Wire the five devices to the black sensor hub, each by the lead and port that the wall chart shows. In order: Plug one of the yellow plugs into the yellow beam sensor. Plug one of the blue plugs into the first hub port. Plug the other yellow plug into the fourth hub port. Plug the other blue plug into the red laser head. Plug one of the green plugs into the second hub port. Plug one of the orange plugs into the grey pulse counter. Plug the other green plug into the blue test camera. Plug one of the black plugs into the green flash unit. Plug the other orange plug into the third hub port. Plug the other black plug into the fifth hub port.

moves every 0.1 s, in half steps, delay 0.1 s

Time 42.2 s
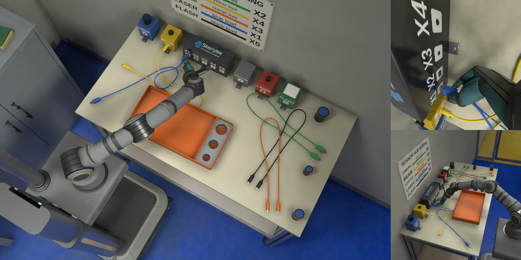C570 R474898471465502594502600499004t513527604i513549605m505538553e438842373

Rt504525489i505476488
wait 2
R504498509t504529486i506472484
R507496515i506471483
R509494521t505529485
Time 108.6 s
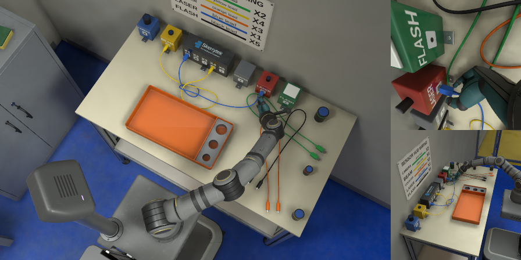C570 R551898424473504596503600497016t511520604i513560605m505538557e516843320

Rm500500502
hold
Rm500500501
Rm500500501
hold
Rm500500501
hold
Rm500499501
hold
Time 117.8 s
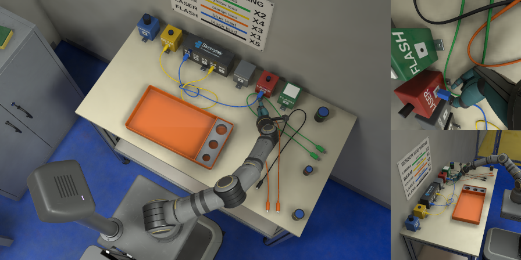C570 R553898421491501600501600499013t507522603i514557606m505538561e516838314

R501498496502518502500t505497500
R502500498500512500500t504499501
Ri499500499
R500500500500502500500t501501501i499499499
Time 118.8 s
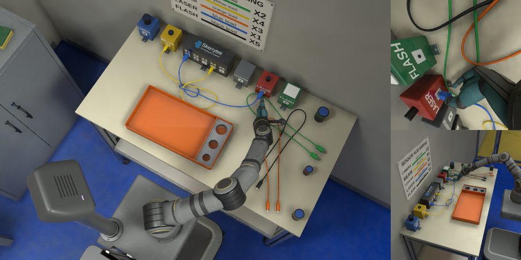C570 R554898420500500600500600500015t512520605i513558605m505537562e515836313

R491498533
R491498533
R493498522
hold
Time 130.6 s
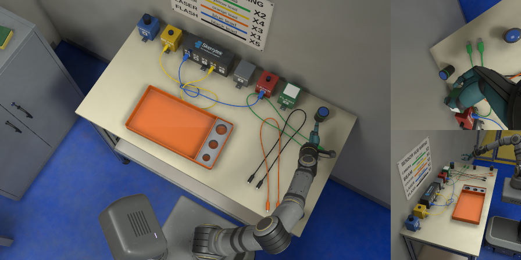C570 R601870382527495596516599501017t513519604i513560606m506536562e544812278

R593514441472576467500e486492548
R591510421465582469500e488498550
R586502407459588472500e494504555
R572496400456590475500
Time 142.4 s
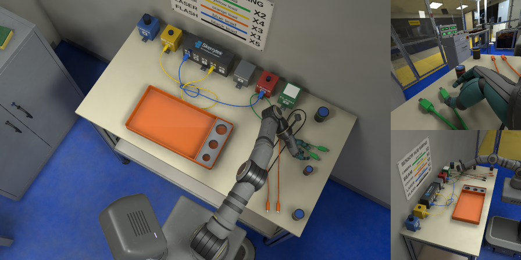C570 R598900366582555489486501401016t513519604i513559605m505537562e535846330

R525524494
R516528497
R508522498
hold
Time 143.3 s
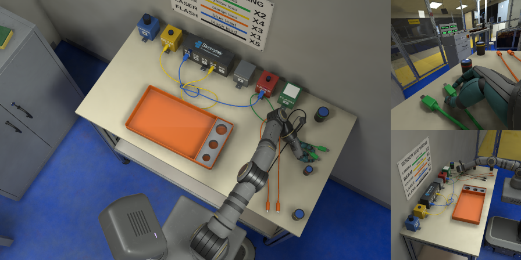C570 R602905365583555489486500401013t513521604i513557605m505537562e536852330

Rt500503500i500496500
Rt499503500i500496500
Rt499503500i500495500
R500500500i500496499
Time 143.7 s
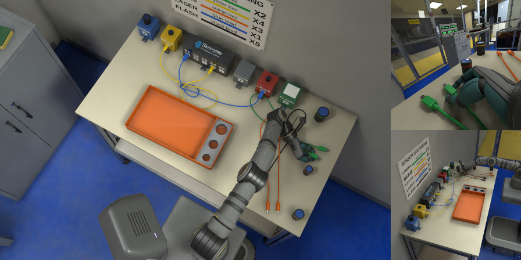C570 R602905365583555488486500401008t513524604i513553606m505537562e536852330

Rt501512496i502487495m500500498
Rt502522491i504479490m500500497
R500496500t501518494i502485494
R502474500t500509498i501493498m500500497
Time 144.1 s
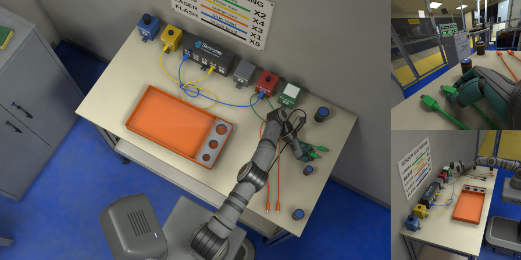C570 R602905365582555489486500401004t513527603i513549604m505537560e536852330

R502448500
R500424498m500500497
R500412498t502511497i502489497
R500418498
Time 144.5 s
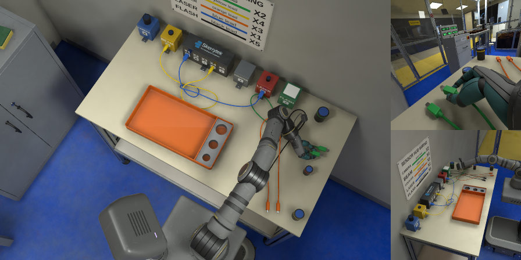C570 R602895365582555489486501401004t513527604i513550605m505537557e536845329

R502432500t501511497m500500498
R502458500
hold
Rm500500498
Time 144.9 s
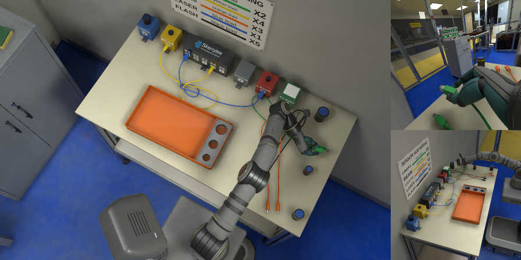C570 R602886365582555489486501401004t513527604i514550605m505537555e536841328

R500498498
hold
hold
hold
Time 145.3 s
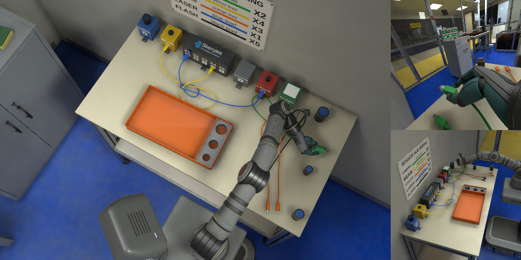C570 R602886365583555489486500401004t513527604i514550605m505537554e536840328

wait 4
Rt502511497m500501499
hold
hold
R491498506504496501500
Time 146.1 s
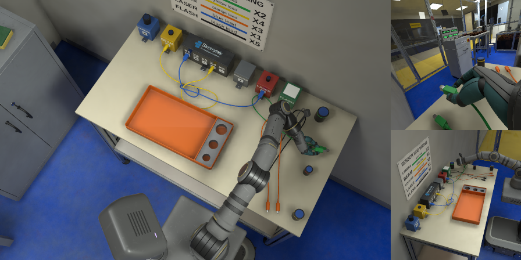C570 R602886365583555488486500401004t513527604i514550605m505538553e536840328

R477494515512490499500
R464492524522484497500
R457492528530478497500t502511497
R455494528534474499500
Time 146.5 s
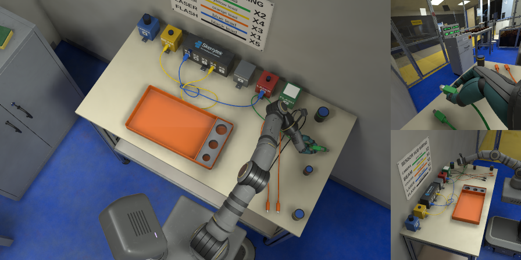C570 R599885367583555496491506401004t513528604i514550605m505538553e535836326

R453496527537472500500t503513495i502486494
R455498526537472502500t503516494i503483493
R455498528536472504500t503518493i503481492
R457500528536472506500t502521491i503480491
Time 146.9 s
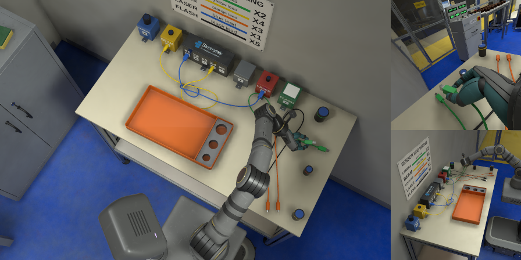C570 R591885373582553520506527404004t514527604i514550605m505538553e533823320

R457500528537472508500t503523490i502477489
R457500528537472508500t504524490i503476488
R457500528537472510500i505476488
R457500528535470511500t502523490
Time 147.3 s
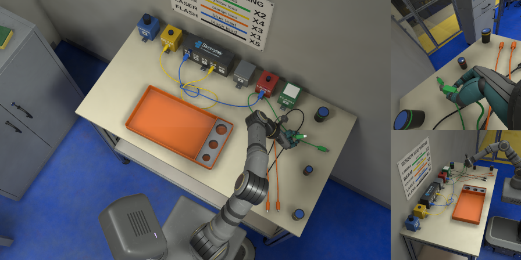C570 R584885378575549545520547414003t515529604i513550605m505538553e531815313

R457502528536472513500
R457502530534472515500
R459502529534472515500
R459502529532470517500
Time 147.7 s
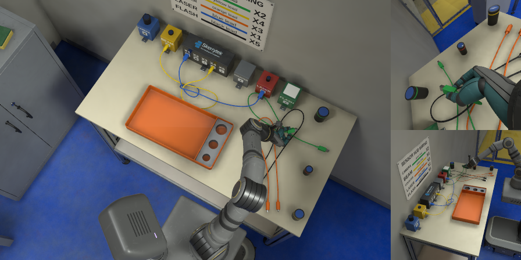C570 R576885384563542566529566430003t515529604i513550605m505538553e528809306

R459502529532470517500
R459502529531470520500
R460502531531472522500
R460500531531472522500
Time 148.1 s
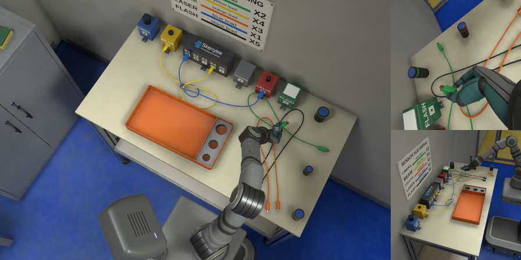C570 R568885390546533583532580450003t514529604i513550605m505538553e526805301

R460502531529472522500
R460502531528470525500
R460502531528470527500
R460504531526470527500
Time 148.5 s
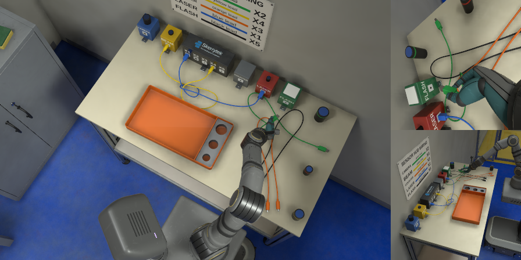C570 R560885396528522594527591470003t514529604i513550605m505538553e526804299

R458506532524472527500
R460504531523472530500
R460500533523472530500
R466498530520474526500
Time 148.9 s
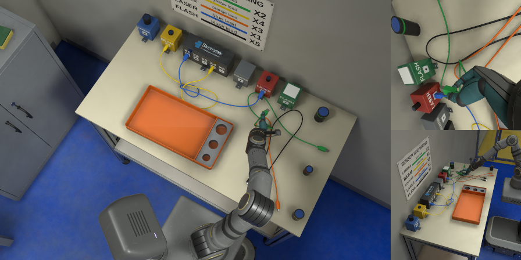C570 R552886401509511599515598488002t513529604i513550605m505538553e534808296

R473498524517478523500
R483498516512486516500
R492498508506492509500t503524489i505474488
Rt502521491i504478490
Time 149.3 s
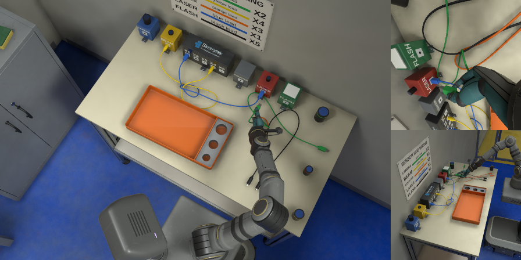C570 R546885406495501600502600499003t513528604i513550605m505538553e544816293

Rt501514495i503484494
Rt501511497i502486496
Ri501486495
hold
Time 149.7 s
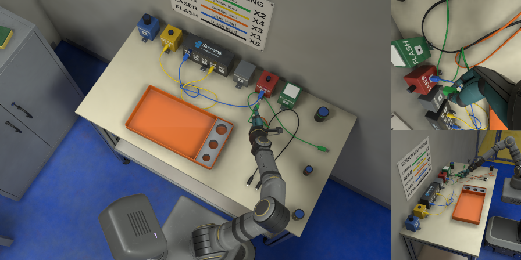C570 R546885406493500600500600500004t511528604i514550606m505538553e545816293

Rt503513496i502486495 B500501500
B500508500
B499519500
B499530500
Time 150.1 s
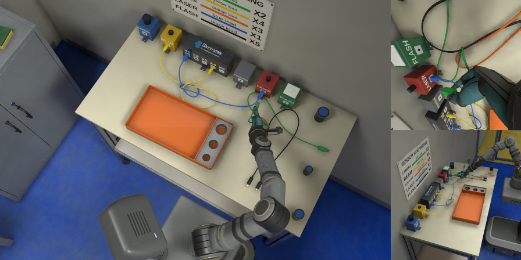C570 R545885407493500600500600500004t511527604i513549606m505538553e542816295

B498540500
B498549500
B497557499
B497562499
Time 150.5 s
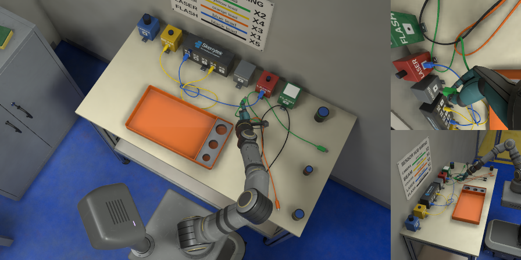C570 R528885415493500600500600500004t511527604i513549606m505538553e524816304

B497566500
B497568500
B497568500
B497566499
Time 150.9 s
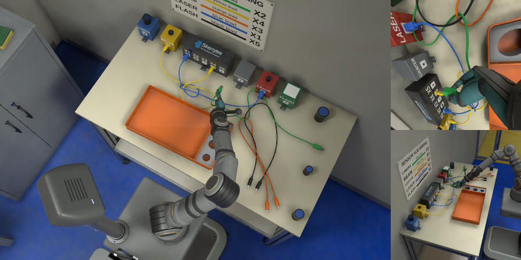C570 R503885428493500600500600500004t511527604i513550606m505538553e499816317

B498562499
B498556500
B498548500
B498539500
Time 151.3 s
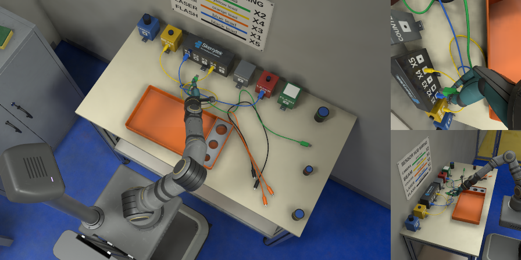C570 R480885440493500600501600500004t511527604i513550606m505538553e477816328

B499529500
B499518500
hold
hold
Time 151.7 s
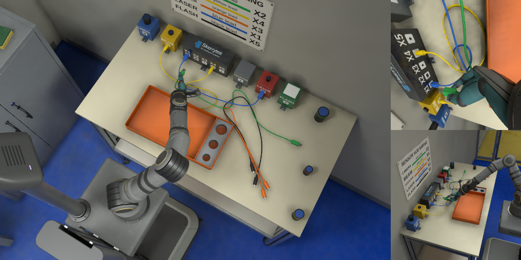C570 R471885445494500600501600500004t511527604i513550606m505538553e470816332

hold
hold
hold
hold
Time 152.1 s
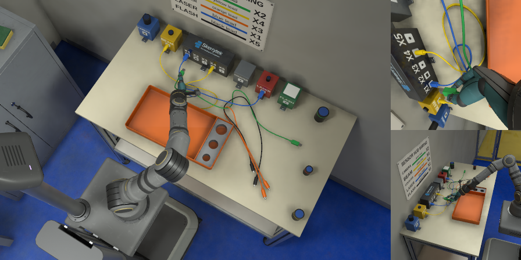C570 R471885445494500600500600500004t511527604i513550606m505538553e470816332

hold
hold
hold
hold
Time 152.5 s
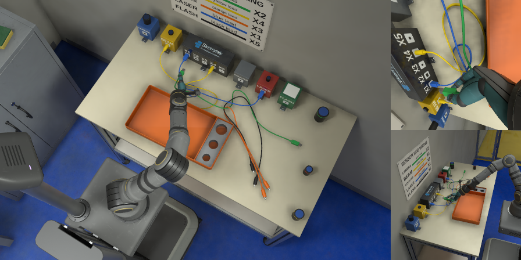C570 R471885445494500600500600500004t511527604i513550606m505538553e470816332

hold
hold
hold
hold
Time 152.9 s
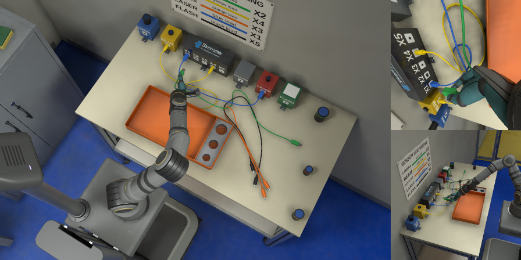C570 R471885445494500600500600500004t511527604i513550606m505538553e470816332

hold
R515500523503502505500
R529500549506502511500
R542508569507504515500
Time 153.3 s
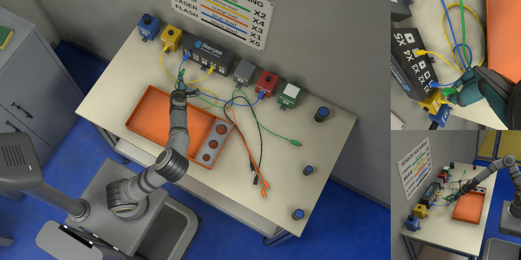C570 R472885447494499600499600501004t511527604i513550606m505538553e470817335

R543520573508504517500t503515495i502485494
R536538562507502513500t504518494i503482493
R529552547t504520493i504480491
R519556531503502503500t505522492i504477490
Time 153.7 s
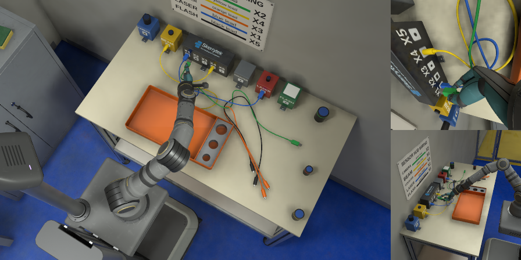C570 R478888457496495600491599505004t510527604i513549606m505538553e471823343

R515552521t505524490i504475488
R510538518t506527488i505473486
R510526516500500500500t505521493i503479491
R506514511t505512497i501488496
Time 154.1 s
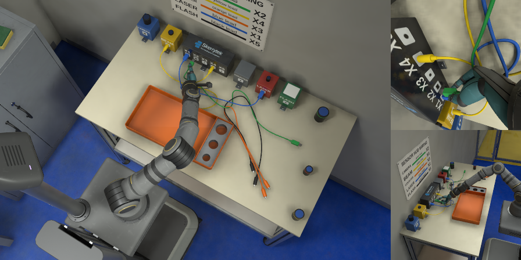C570 R481896462496494600490599506001t508529604i514547605m505538553e474832347

Rt506515496i502485494
Rt506518494i502481492
Rt506522492i503479490
Rt507523490i502476488
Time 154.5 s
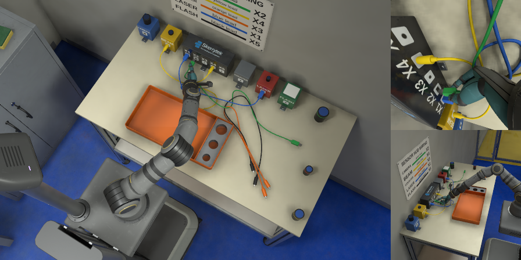C570 R481898463496495600490599504001t509529604i516547606m505538553e473832349

Rt508525489i502474486
Rt509526488i504473485
hold
hold
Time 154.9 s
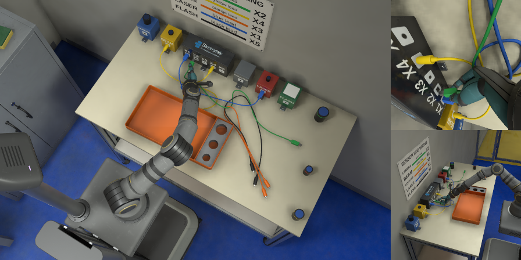C570 R481898463496495600490599504000t506530604i514547606m506538553e472832350

R505506503502500508500
R505506505501498516500
R505506505499498525500
R505506505498498529500
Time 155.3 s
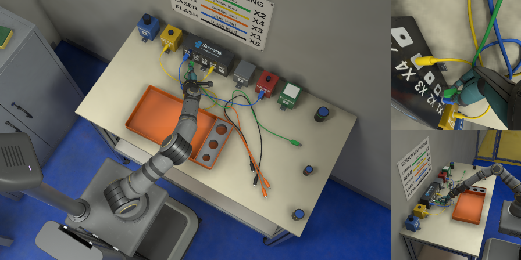C570 R482898463496496600485599503000t504530603i514547606m506538553e471831351

R504506507498498529500
R501506506500498529500
R499504506501498524500
R499504504500500520500
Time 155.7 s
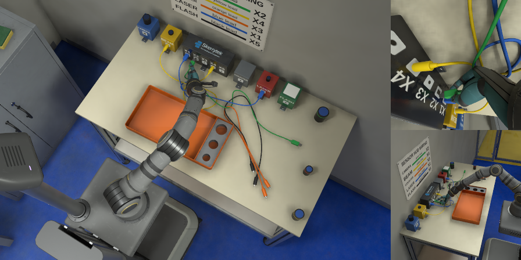C570 R483898464496498600471596500000t502530603i514547606m505538553e469831354

R499504504500500516500
R499506504501500514500
R499504504502500510500
R498504502
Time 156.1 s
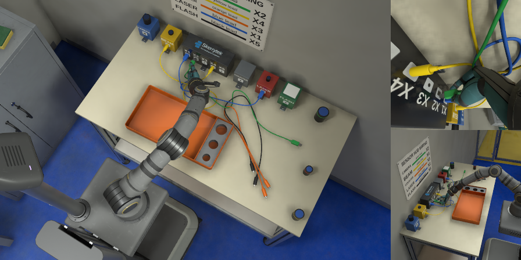C570 R483898464495499600462592499000t502530603i514547606m505538553e469832355

hold
hold
R498504502502502510500
R497506503501504516500
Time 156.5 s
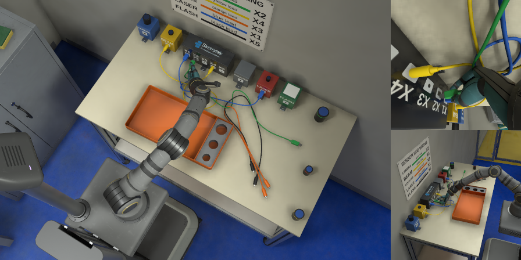C570 R483898464495499600460592499000t502530603i514547606m505538553e469833355

R497506503500504520500
R497506503500506520500
R496506501500504518500
R496506501501504516500
